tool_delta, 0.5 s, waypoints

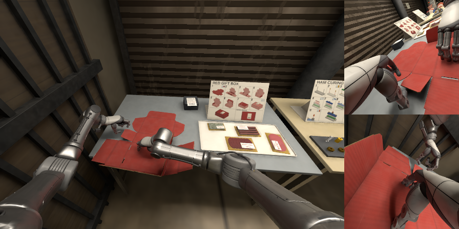R -152 713 454, -2 100 3, -90 -4 44, 104, tips 8 -12 132, 24 112 135, 7 114 135, -12 113 131. L -329 676 611, 25 97 8, -76 24 -60, 28, tips 15 -20 122, 17 -81 123, 7 -47 80, -11 -43 72. Base. Head 5 41. Camera 729, 0 66 75, 100 0 0

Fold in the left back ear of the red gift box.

R500496518502502501490t501507501i500500500m498496502r500500500 L517490524499500500501t500500500i500500500m500500500r500500500 B500500500
